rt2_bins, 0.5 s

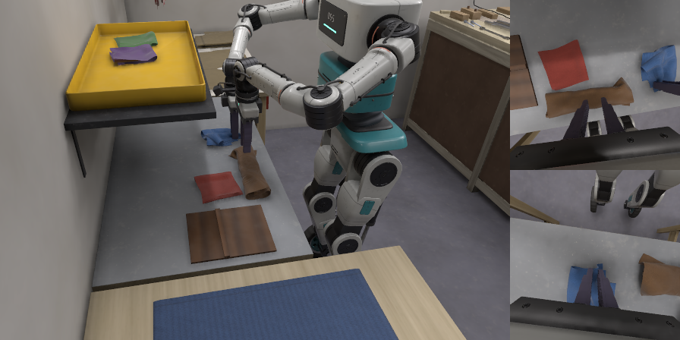R 425 -138 16, 0 0 -100, 2 100 0, 13. L 430 92 102, 0 -7 -100, -1 -100 7, 30. Base. Camera 657 1172 756, -19 -80 -56, -97 22 1

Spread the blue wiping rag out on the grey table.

0 128 126 140 128 128 128 241 128 128 128 128 128 128 194 128 128 128
